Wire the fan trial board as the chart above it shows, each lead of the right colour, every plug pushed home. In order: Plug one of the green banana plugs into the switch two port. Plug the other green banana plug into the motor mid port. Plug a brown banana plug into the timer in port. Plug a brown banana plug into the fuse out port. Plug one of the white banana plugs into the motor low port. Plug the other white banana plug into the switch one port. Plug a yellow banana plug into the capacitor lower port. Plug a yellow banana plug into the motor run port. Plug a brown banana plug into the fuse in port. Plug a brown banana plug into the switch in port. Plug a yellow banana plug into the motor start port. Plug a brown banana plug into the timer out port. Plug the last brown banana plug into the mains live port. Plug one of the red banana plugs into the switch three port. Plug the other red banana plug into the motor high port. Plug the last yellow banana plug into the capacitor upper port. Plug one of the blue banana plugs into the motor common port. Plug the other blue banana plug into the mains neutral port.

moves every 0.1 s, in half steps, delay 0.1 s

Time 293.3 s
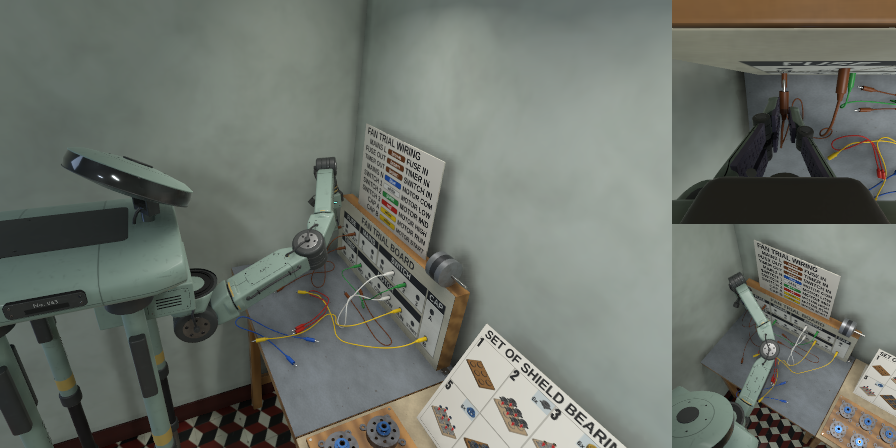C527 R509672579517598508542500409011e491648491

hold
R500500500
hold
hold
R504498502498500504500
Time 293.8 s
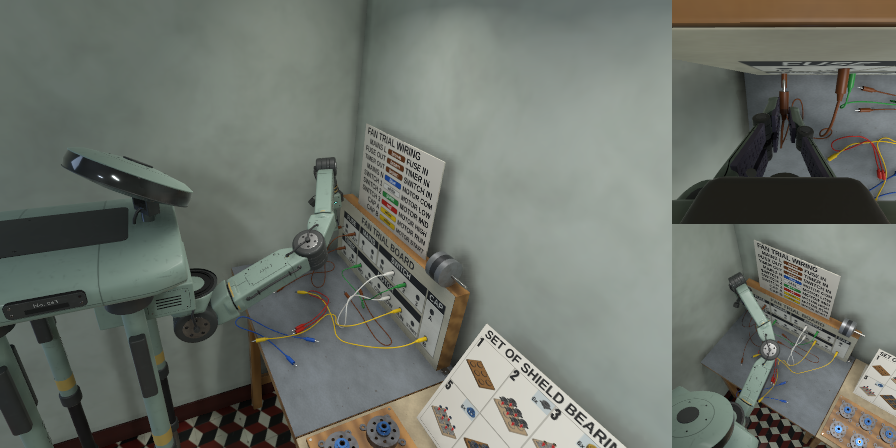C527 R509672579517598508542500409011e491648491

R507496503495500510500
R508496505495500510500
R509498504
R510500505
R510500505500500500500
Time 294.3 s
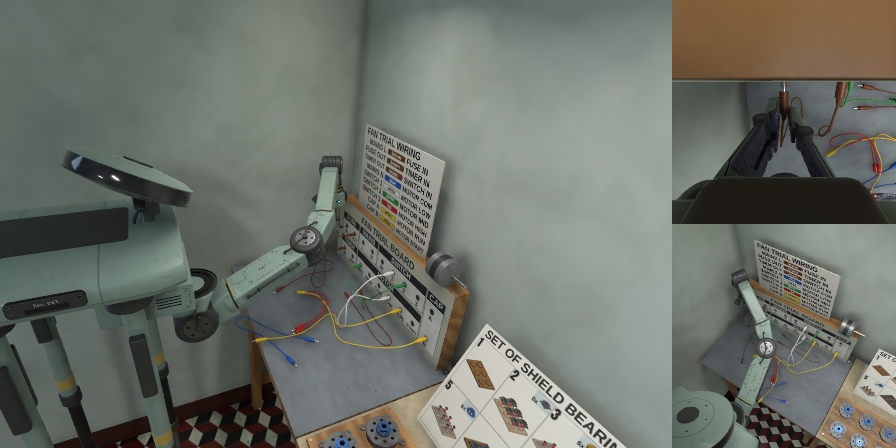C527 R511671580511599505542500409011e488647495

R510500505
R509500504501500497500
R510502505503500493500
R510502505505500492500
R510500505505500492500
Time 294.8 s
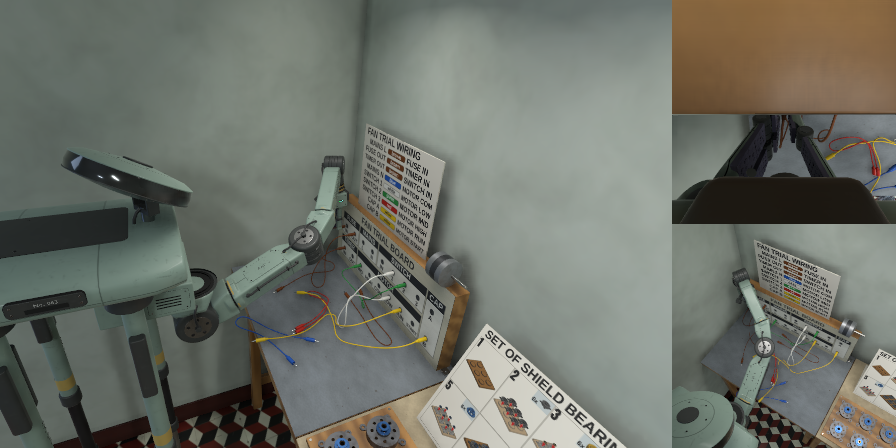C527 R513672581513599506542500409011e488647496

R513500506503500493500
R516500507
R516500507502500496500
R516500507
hold
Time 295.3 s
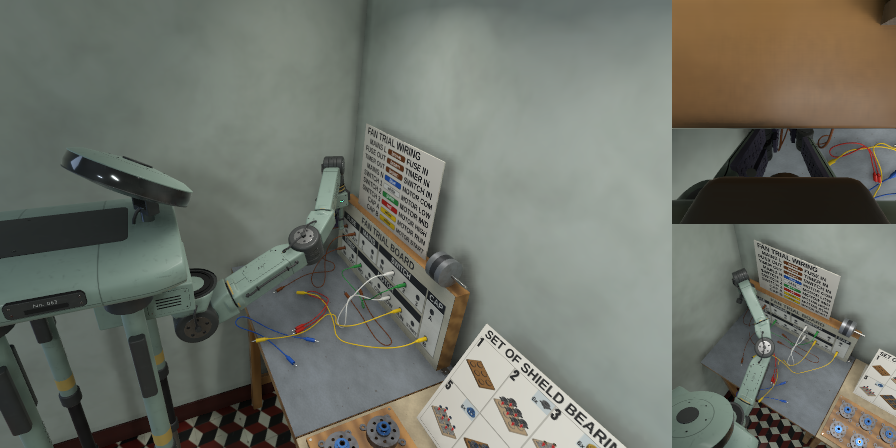C527 R515672582515599507542500409011e487647497

hold
R509502504
R506502501
R503502501
R500502500
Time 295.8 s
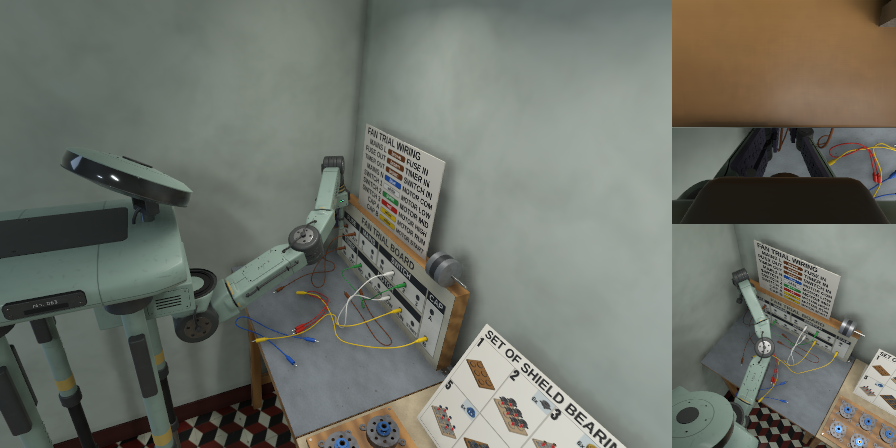C527 R515671582516598507542500409011e488647496

hold
hold
hold
hold
hold
hold
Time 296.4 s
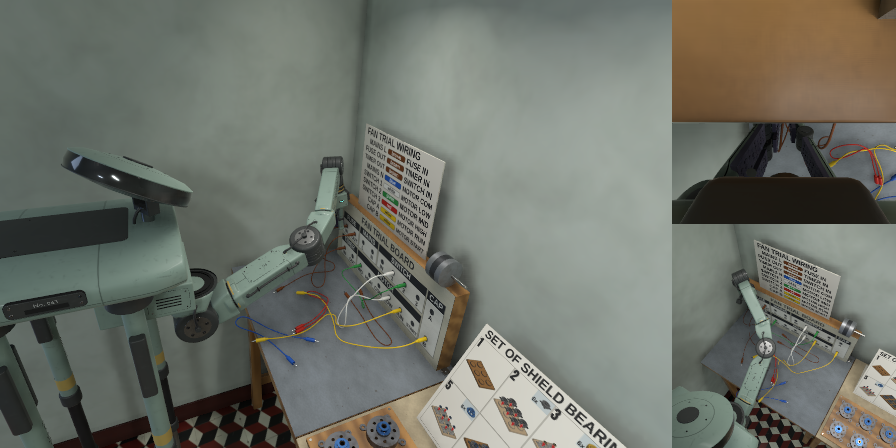C527 R515672582517598508542500409011e488647495

hold
hold
hold
hold
hold
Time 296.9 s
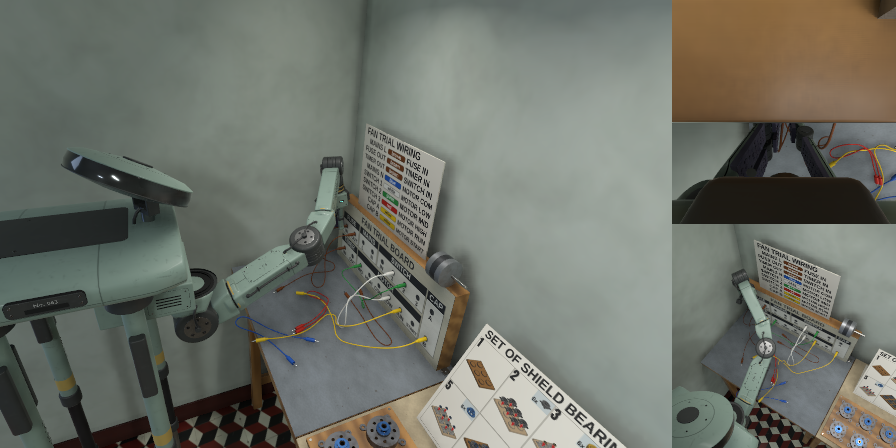C527 R515672582517598508542500409011e488647495

hold
hold
hold
hold
hold
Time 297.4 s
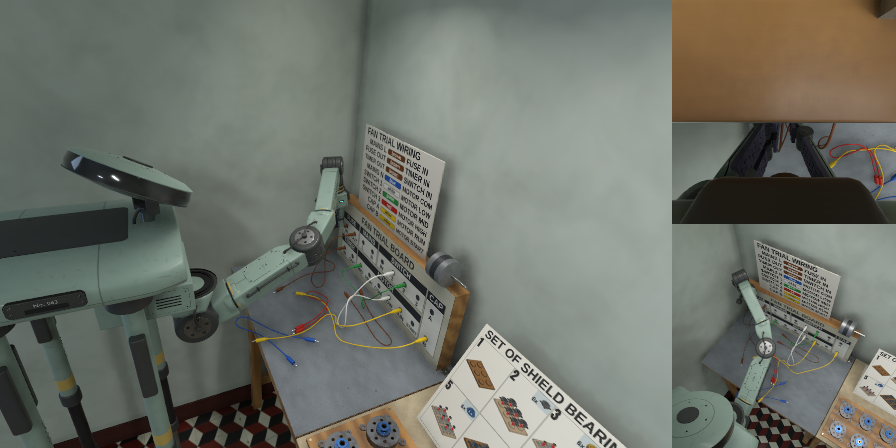C527 R515672582517598508542500409011e488647495

hold
hold
hold
hold
hold
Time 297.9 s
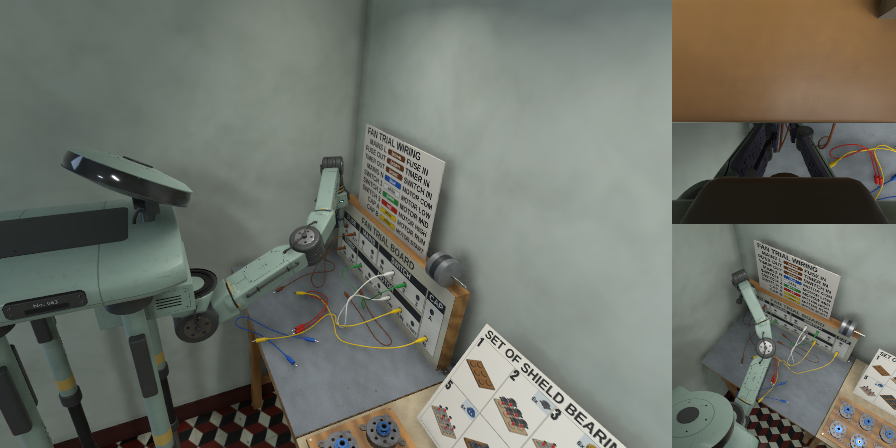C527 R515672582517598508542500409011e488647495

hold
hold
hold
hold
hold
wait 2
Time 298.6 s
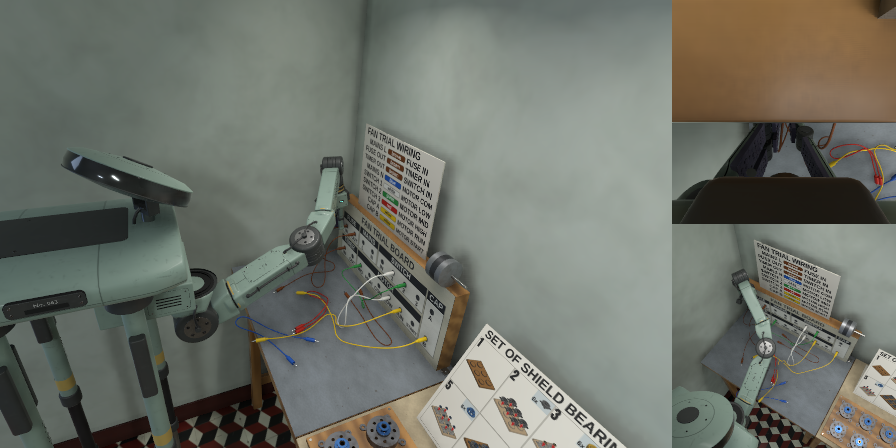C527 R515672582517598508542500409011e488647495

hold
hold
hold
hold
hold
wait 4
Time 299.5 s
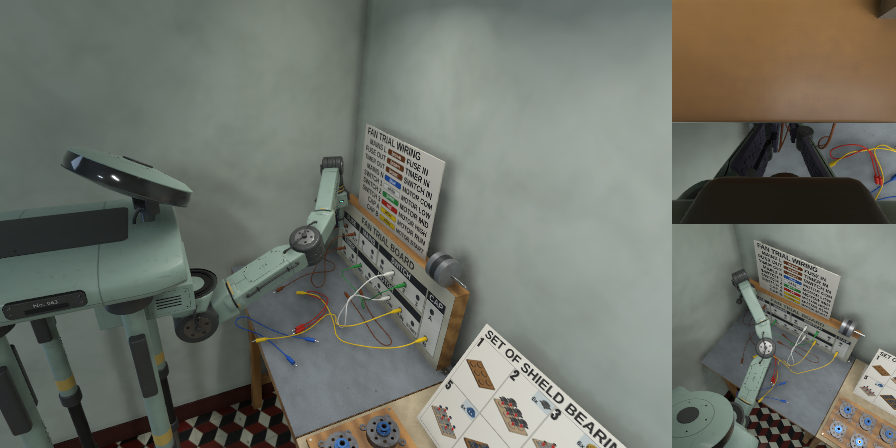C527 R515672582517598508542500409011e488647495

hold
hold
hold
hold
hold
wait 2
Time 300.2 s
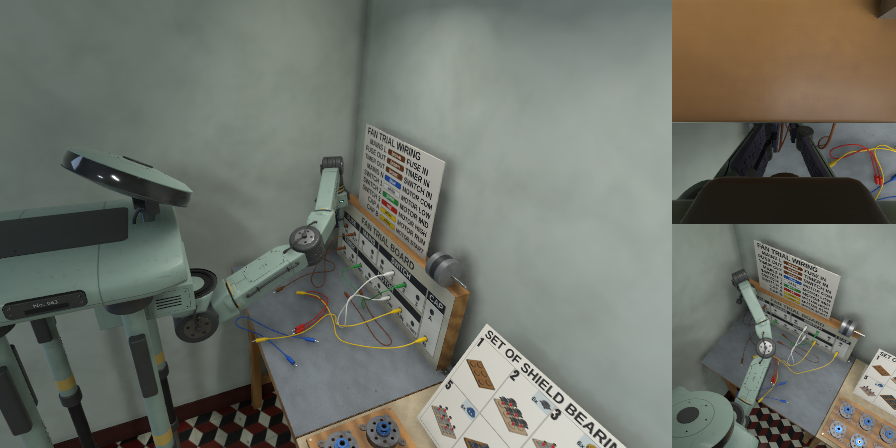C527 R515672582517598508542500409011e488647495

hold
hold
hold
hold
hold
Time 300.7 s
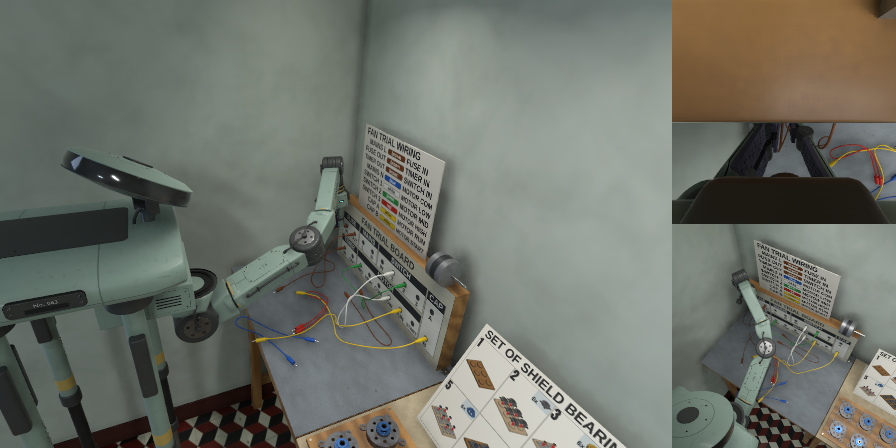C527 R515672582517598508542500409011e488647495

hold
hold
hold
hold
hold
hold
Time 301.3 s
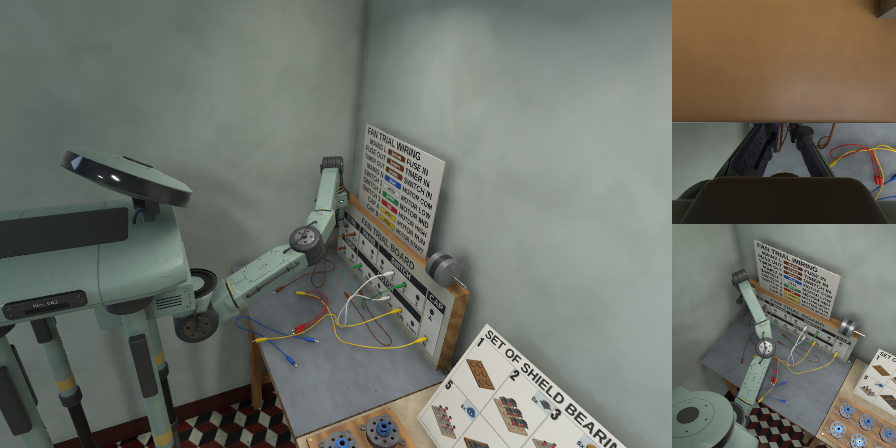C527 R515672582517598508542500409011e488647495

hold
hold
hold
hold
hold
